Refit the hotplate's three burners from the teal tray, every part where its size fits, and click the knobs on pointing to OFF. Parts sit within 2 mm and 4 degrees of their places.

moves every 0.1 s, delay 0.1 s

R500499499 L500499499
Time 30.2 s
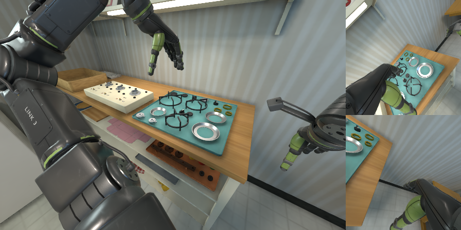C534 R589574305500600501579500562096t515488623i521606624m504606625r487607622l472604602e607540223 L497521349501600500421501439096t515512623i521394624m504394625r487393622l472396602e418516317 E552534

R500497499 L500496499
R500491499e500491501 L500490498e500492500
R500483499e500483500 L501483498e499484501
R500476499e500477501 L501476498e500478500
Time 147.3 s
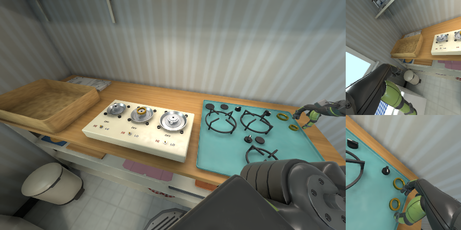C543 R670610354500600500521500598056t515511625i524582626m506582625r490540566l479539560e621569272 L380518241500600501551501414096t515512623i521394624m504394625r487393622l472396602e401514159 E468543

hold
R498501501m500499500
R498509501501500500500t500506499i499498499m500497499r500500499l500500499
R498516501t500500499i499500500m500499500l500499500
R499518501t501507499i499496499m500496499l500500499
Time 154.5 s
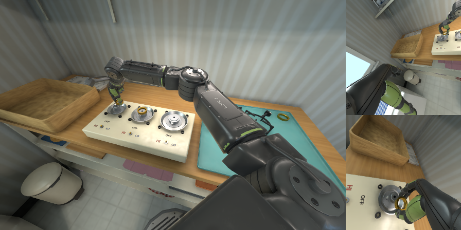C543 R426591377500600500432500573033t515520625i524566625m507569625r490543556l478542551e518546336 L380519241500600501551501414096t515512623i521394624m504394625r487393622l472396602e402513158 E468543

R492508502
R501504502
hold
R502499500
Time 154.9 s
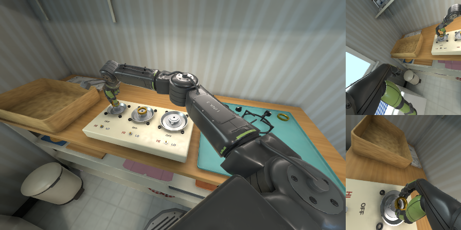C543 R421594378500600500431500572033t515520625i524566625m507569625r490543556l478542551e510549333 L381518241500600501551501414096t515512623i521394624m504394625r487393622l472396602e402513158 E468543

hold
hold
hold
R503498499
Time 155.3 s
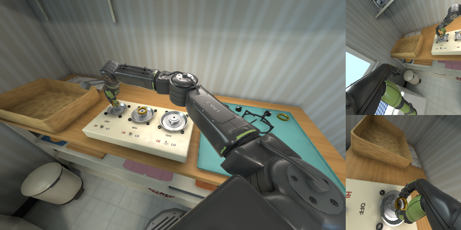C543 R421594378500600500431500572033t515520625i524566625m507569625r490543556l478542551e511549333 L380519241500600501551501414096t515512623i521394624m504394625r487393622l472396602e402513158 E468543

R504498499
hold
R503499500
hold
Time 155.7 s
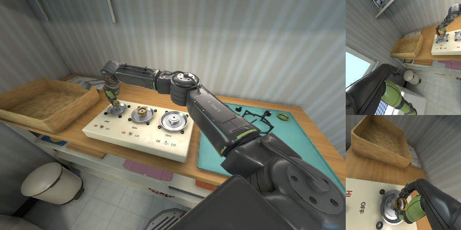C543 R422594378500600500431499572033t515520625i524566625m507569625r490543556l478542551e511549334 L380519241500600501551501414096t515512623i521394624m504394625r487393622l472396602e402513158 E468543

hold
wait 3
R499500499
R497501498501500500500
R498501498
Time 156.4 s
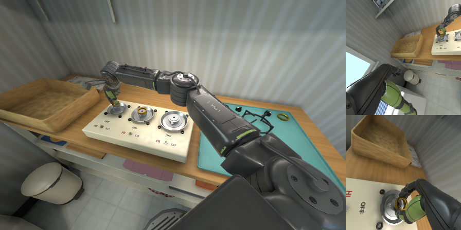C543 R421595378500600500431499572033t515520625i524566625m507569625r490543556l478542551e511549333 L380519241500600501551501414096t515512623i521394624m504394625r487393622l472396602e402513158 E468543

R500501499
R502502500
R502503500
R502502500
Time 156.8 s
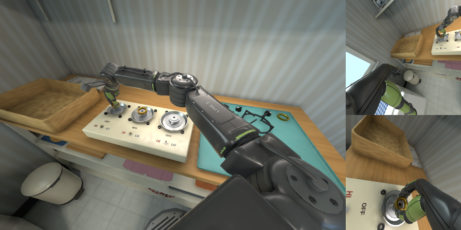C543 R421596377500600501431499572033t515520625i524566625m507569625r490543556l478542551e511550333 L380519241500600501551501414096t515512623i521394624m504394625r487393622l472396602e402513158 E468543

R502502500
R501502500
R501502499
hold
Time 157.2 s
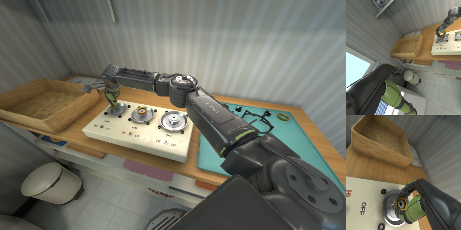C543 R421598378500600501431499572033t515520625i524566625m507569625r490543556l478542551e511551333 L380519241500600501551501414096t515512623i521394624m504394625r487393622l472396602e402513158 E468543

Rt502513498i498494498m499494498
R502500500
hold
Rt501510499i500495499m500496499
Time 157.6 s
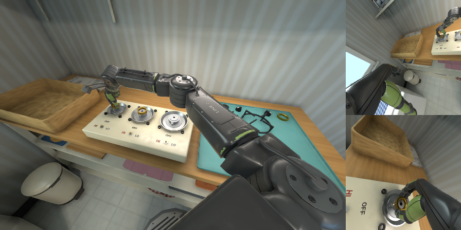C543 R421598378500600501431499572033t516520625i523566625m506568625r490543556l478542551e511551333 L380519241500600501551501414096t515512623i521394624m504394625r487393622l472396602e402513158 E468543

Rt500503500i500498500m500499500
R501499499t500499500i500501500m500501500
R501498499t500497500i500503500m500503500
R502497500t500495500i500505500m500505500
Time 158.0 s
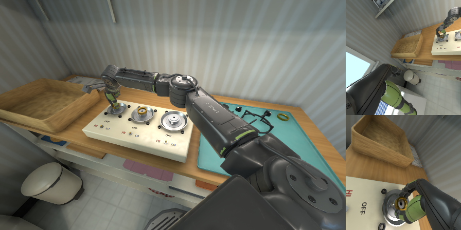C543 R421598378500600501431499572036t516518625i523568625m506570626r490543556l478542551e510551333 L380519241500600501551501414096t515512623i521394624m504394625r487393622l472396602e402513158 E468543

R504489500t499485499i500520499m500518499r500498504l501498502
R510482500500502500500t499485500i500521500m500519500r500499504l500499503e507488503
R528481499500505500500t499490500r500498507l501498506e529484510
R549485500500509500500t500497500l500499503e549486516
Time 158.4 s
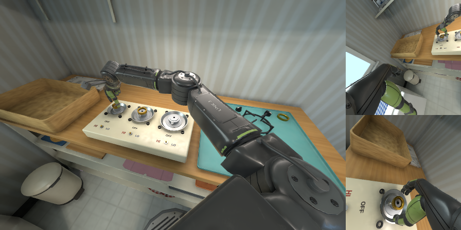C543 R424593377500600501432499574068t515504625i524587625m506587625r490542559l478541553e512549334 L381519241500600501551501414096t515512623i521394624m504394625r487393622l472396602e403513158 E468543

R563490501500511500500r500500504e558490516
R567492500499512500500r500500502l500500502e561491511
R566494500499512500500r500500502
R565495500500512500500
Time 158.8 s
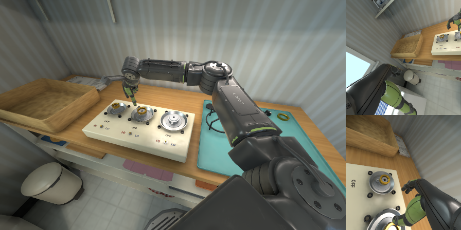C543 R449589377499600501445499584072t515503625i524590625m506590626r490541564l478540557e536543340 L380518241500600501551501414096t515512623i521394624m504394625r487393622l472396602e402513158 E468543

R567496499499513499500r500500502l500500502
R566496499499512499500
R567497500500512499500e554499489
R568498500500513500500l501499501e553500485
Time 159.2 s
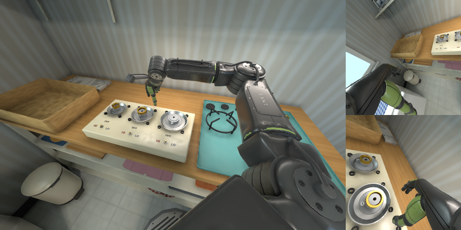C543 R478587377500600501462499592072t515503625i524590625m506590626r490541566l478540559e560543339 L380518241500600501551501414096t515512623i521394624m504394625r487393622l472396602e402513158 E468543

R567498500499513500500e551503482
R566498500499512499500
R565498500499512499500
R565498499499512500500
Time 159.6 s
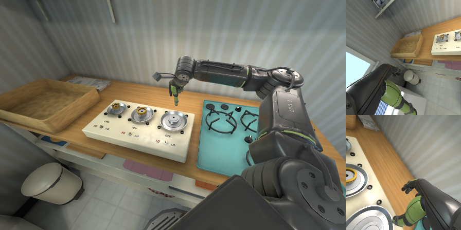C543 R506587377500600501480499598072t515503625i524590625m506590626r490541566l479539560e583545331 L380519241500600501551501414096t515512623i521394624m504394625r487393622l472396602e401514158 E468543

R565498500500512500500
R566499500500512499500
R564499500500512499500
R564499500499512499500
